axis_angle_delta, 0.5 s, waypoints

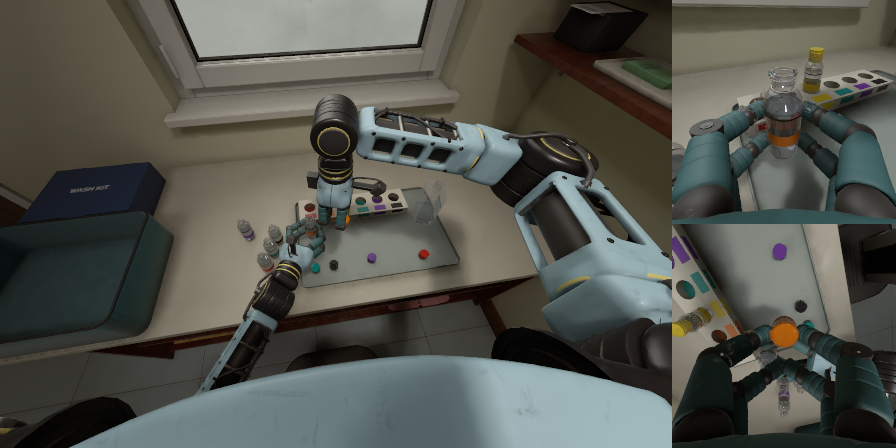R 412 -52 193, 0 0 -100, -94 35 0, 18, tips 19 -16 130, 19 18 131, -19 5 127, -19 -5 127. L 466 11 73, 89 -41 -21, -42 -91 -1, 25, tips 18 20 130, 19 -21 131, -19 -22 130, -19 21 130. Base. Head -8 56. Camera 123 -10 604, 55 -8 -83, -14 -99 0

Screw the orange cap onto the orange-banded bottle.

right position: 4.1 7.1 -2.8; rotation: 0.01 0.00 1.00 62.0; gripper: 0.3; thumb: 0.0 2.2 -1.0; index: 0.0 -3.5 -2.0; middle: 0.0 -2.2 -1.4; ring: 0.0 2.1 -1.4
left position: 0.0 0.0 0.0; gripper: 1.0; thumb: 0.0 -1.6 -0.6; index: 0.0 2.5 -1.1; middle: 0.0 2.5 -1.0; ring: 0.0 -2.3 -1.0
base: 0.0 0.0 0.0
